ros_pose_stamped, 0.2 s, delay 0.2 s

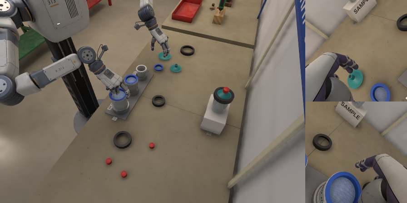R 512 -65 1053, 1 0 -100, 96 29 0, 96, tips 15 -9 124, 24 104 125, 6 105 126, -9 40 65, -21 39 58. L 450 327 1035, -1 0 -100, -100 -4 1, 81, tips 15 1 125, 24 -95 126, 6 -95 125, -10 -40 66, -21 -39 59. Base. Camera 1038 -412 1731, -41 47 -78, 76 65 -1
right_pose: {position: {x: 0.5124, y: -0.0649, z: 1.0532}, orientation: {x: 0.594, y: 0.805, z: 0.001, w: 0.003}}
right_gripper: {position: 0.0960}
right_thumb: {thumb_x: 0.0153, thumb_y: -0.0094, thumb_z: 0.1238}
right_index: {index_x: 0.0236, index_y: 0.1045, index_z: 0.1248}
right_middle: {middle_x: 0.0060, middle_y: 0.1047, middle_z: 0.1257}
right_ring: {ring_x: -0.0095, ring_y: 0.0401, ring_z: 0.0651}
right_little: {little_x: -0.0212, little_y: 0.0393, little_z: 0.0583}
left_pose: {position: {x: 0.4504, y: 0.3270, z: 1.0346}, orientation: {x: 0.722, y: -0.692, z: -0.002, w: 0.002}}
left_gripper: {position: 0.0812}
left_thumb: {thumb_x: 0.0152, thumb_y: 0.0011, thumb_z: 0.1248}
left_index: {index_x: 0.0236, index_y: -0.0950, index_z: 0.1256}
left_middle: {middle_x: 0.0062, middle_y: -0.0951, middle_z: 0.1251}
left_ring: {ring_x: -0.0100, ring_y: -0.0405, ring_z: 0.0660}
left_little: {little_x: -0.0213, little_y: -0.0392, little_z: 0.0594}
base: {forward: 0.0000, left: 0.0000, turn_left: 0.000}

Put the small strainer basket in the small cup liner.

right_pose: {position: {x: 0.5697, y: -0.1171, z: 1.0810}, orientation: {x: 0.594, y: 0.805, z: -0.001, w: 0.000}}
right_thumb: {thumb_x: 0.0153, thumb_y: -0.0109, thumb_z: 0.1238}
right_index: {index_x: 0.0233, index_y: 0.1051, index_z: 0.1248}
right_middle: {middle_x: 0.0060, middle_y: 0.1049, middle_z: 0.1257}
right_ring: {ring_x: -0.0095, ring_y: 0.0401, ring_z: 0.0658}
right_little: {little_x: -0.0212, little_y: 0.0393, little_z: 0.0591}
left_pose: {position: {x: 0.4507, y: 0.3270, z: 0.9678}, orientation: {x: 0.802, y: -0.597, z: -0.001, w: 0.000}}
left_gripper: {position: 0.0811}
left_thumb: {thumb_x: 0.0153, thumb_y: 0.0004, thumb_z: 0.1248}
left_index: {index_x: 0.0236, index_y: -0.0951, index_z: 0.1255}
left_middle: {middle_x: 0.0062, middle_y: -0.0950, middle_z: 0.1251}
left_little: {little_x: -0.0213, little_y: -0.0396, little_z: 0.0589}
